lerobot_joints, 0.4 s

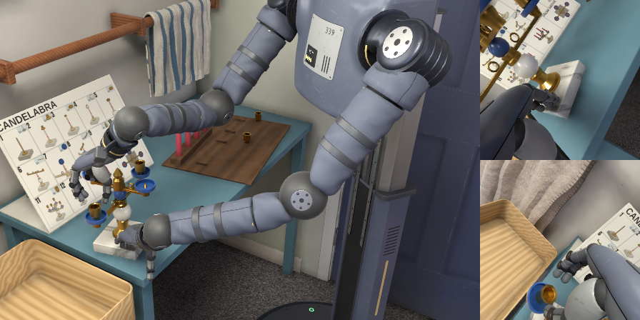R joints 37 0 -34 77 -15 -95 68, 622 -105 213, 0 0 -100, 76 -65 0, 39, tips 15 20 124, 23 74 125, 6 74 126, -10 40 66, -22 39 60. L joints 33 -1 -41 44 69 -48 -81, 534 -66 32, 12 -16 -98, -10 98 -17, 96, tips 15 12 123, 21 -106 124, 4 -106 125, -13 -107 122, -28 -104 102. Torso joints 848. Base. Camera 735 935 882, -36 -79 -49, -91 40 3
{"right_j1.pos": 36.8, "right_j2.pos": 0.0, "right_j3.pos": -33.8, "right_j4.pos": 76.5, "right_j5.pos": -15.1, "right_j6.pos": -95.0, "right_j7.pos": 67.7, "right_grip.pos": 41, "right_thumb_x.pos": 14.8, "right_thumb_y.pos": 19.5, "right_thumb_z.pos": 124.1, "right_index_x.pos": 23.5, "right_index_y.pos": 73.5, "right_index_z.pos": 125.4, "right_middle_x.pos": 6.2, "right_middle_y.pos": 73.8, "right_middle_z.pos": 125.6, "right_ring_x.pos": -10.1, "right_ring_y.pos": 40.1, "right_ring_z.pos": 65.8, "right_little_x.pos": -21.5, "right_little_y.pos": 38.8, "right_little_z.pos": 59.6, "left_j1.pos": 33.0, "left_j2.pos": -1.0, "left_j3.pos": -41.4, "left_j4.pos": 44.4, "left_j5.pos": 69.0, "left_j6.pos": -47.8, "left_j7.pos": -81.4, "left_grip.pos": 100, "left_thumb_x.pos": 15.0, "left_thumb_y.pos": 12.1, "left_thumb_z.pos": 123.0, "left_index_x.pos": 20.9, "left_index_y.pos": -106.1, "left_index_z.pos": 124.1, "left_middle_x.pos": 4.1, "left_middle_y.pos": -106.3, "left_middle_z.pos": 125.0, "left_ring_x.pos": -12.6, "left_ring_y.pos": -106.9, "left_ring_z.pos": 121.5, "left_little_x.pos": -28.2, "left_little_y.pos": -104.4, "left_little_z.pos": 102.2, "t1.pos": 847.7, "forward.pos": 0.0, "left.pos": 0.0, "turn_left.pos": 0.0}

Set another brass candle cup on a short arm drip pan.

{"right_j1.pos": 35.9, "right_j2.pos": 1.7, "right_j3.pos": -32.9, "right_j4.pos": 81.9, "right_j5.pos": -14.9, "right_j6.pos": -98.8, "right_j7.pos": 66.5, "right_grip.pos": 41, "right_thumb_x.pos": 14.6, "right_thumb_y.pos": 20.0, "right_thumb_z.pos": 124.1, "right_index_x.pos": 23.4, "right_index_y.pos": 73.5, "right_index_z.pos": 125.4, "right_middle_x.pos": 6.2, "right_middle_y.pos": 73.7, "right_middle_z.pos": 125.6, "right_ring_x.pos": -10.2, "right_ring_y.pos": 40.2, "right_ring_z.pos": 65.6, "right_little_x.pos": -21.4, "right_little_y.pos": 39.1, "right_little_z.pos": 59.7, "left_j1.pos": 33.2, "left_j2.pos": -1.2, "left_j3.pos": -41.6, "left_j4.pos": 43.9, "left_j5.pos": 68.6, "left_j6.pos": -47.7, "left_j7.pos": -81.0, "left_grip.pos": 100, "left_thumb_x.pos": 15.0, "left_thumb_y.pos": 12.0, "left_thumb_z.pos": 123.1, "left_index_x.pos": 20.8, "left_index_y.pos": -105.1, "left_index_z.pos": 123.9, "left_middle_x.pos": 3.9, "left_middle_y.pos": -105.1, "left_middle_z.pos": 125.7, "left_ring_x.pos": -12.6, "left_ring_y.pos": -106.9, "left_ring_z.pos": 121.5, "left_little_x.pos": -28.2, "left_little_y.pos": -104.4, "left_little_z.pos": 102.2, "t1.pos": 847.5, "forward.pos": 0.0, "left.pos": -0.1, "turn_left.pos": 0.0}
